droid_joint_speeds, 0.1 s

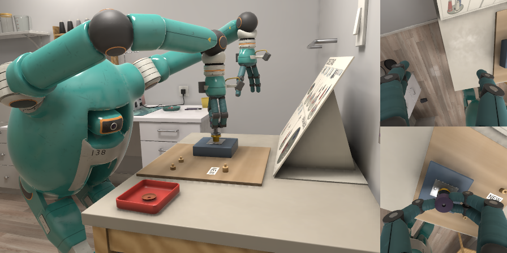R joints 140 26 -88 78 112 -84 127, 475 111 81, 0 1 -100, 68 -73 -1, 20, tips 0 -20 129, 12 17 130, -12 18 131. L joints 147 104 -98 106 -69 101 -57, 444 393 160, 0 0 -100, 0 -100 0, 126, tips 0 75 145, 12 -74 147, -12 -74 147. Torso joints 340. Camera 918 -644 266, -57 80 -20, 82 57 -4

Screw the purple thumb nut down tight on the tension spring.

[0.00, 0.00, 0.00, 0.00, 0.00, 0.00, 0.00, 0.95, 0.000, -0.060, 0.020, 0.000, 0.040, 0.020, 0.000, 0.040, 0.020, 0.00, 0.00, 0.00, 0.00, 0.00, 0.00, 0.00, 0.00, 0.000, 0.000, 0.000, 0.000, 0.000, 0.000, 0.000, 0.000, 0.000, 0.000]
